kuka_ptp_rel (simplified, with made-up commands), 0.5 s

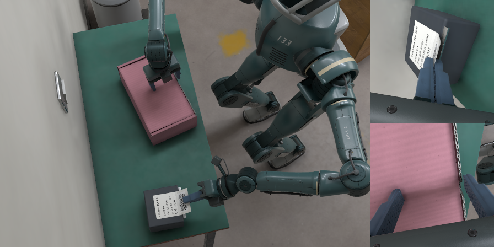R joints 104 25 -101 91 -73 88 -26, 461 -85 103, -9 0 -100, -100 1 9, 81. L joints 106 71 -120 108 -131 23 -41, 580 312 94, 81 -26 -53, -50 16 -85, 0. Torso joints 248. Base. Camera 751 683 1648, -17 -36 -92, -89 45 -2

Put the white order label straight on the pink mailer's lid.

R: PTP_REL {A1 3.17, A2 0.07, A3 0.26, A4 -3.80, A5 1.47, A6 2.30, A7 -3.45}
R: GRIP(31.8)
L: PTP_REL {A1 11.56, A2 -0.50, A3 -1.99, A4 3.50, A5 11.20, A6 7.67, A7 -5.36}
L: GRIP(0.3)
SET_torso({t1 -0.9})
